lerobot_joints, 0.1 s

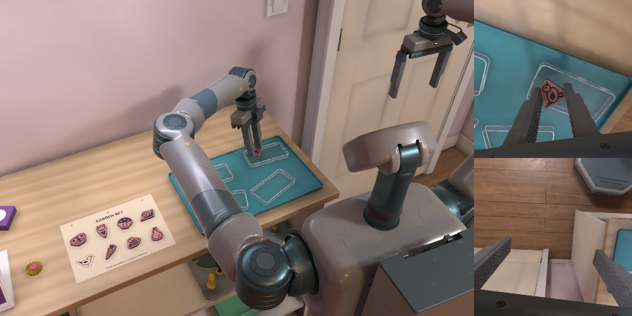R joints -8 134 23 108 135 -86 29, 456 -396 316, 0 0 -100, 0 100 0, 128. L joints 97 12 -98 71 -70 85 92, 660 1 42, -17 -11 -98, 57 -82 0, 34. Torso joints 579. Base. Camera -389 473 1073, 68 -27 -68, -37 -93 0
{"right_j1.pos": -8.0, "right_j2.pos": 134.5, "right_j3.pos": 23.2, "right_j4.pos": 107.6, "right_j5.pos": 135.0, "right_j6.pos": -85.9, "right_j7.pos": 28.8, "right_grip.pos": 100, "left_j1.pos": 96.6, "left_j2.pos": 12.2, "left_j3.pos": -98.2, "left_j4.pos": 70.8, "left_j5.pos": -70.1, "left_j6.pos": 85.4, "left_j7.pos": 91.8, "left_grip.pos": 27, "t1.pos": 579.3, "forward.pos": 0.0, "left.pos": 0.0, "turn_left.pos": 0.0}

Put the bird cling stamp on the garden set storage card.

{"right_j1.pos": -8.0, "right_j2.pos": 134.5, "right_j3.pos": 23.2, "right_j4.pos": 107.6, "right_j5.pos": 135.0, "right_j6.pos": -85.9, "right_j7.pos": 28.8, "right_grip.pos": 100, "left_j1.pos": 97.5, "left_j2.pos": 13.5, "left_j3.pos": -96.6, "left_j4.pos": 70.5, "left_j5.pos": -68.0, "left_j6.pos": 88.1, "left_j7.pos": 87.7, "left_grip.pos": 19, "t1.pos": 579.3, "forward.pos": 0.0, "left.pos": 0.0, "turn_left.pos": 0.0}
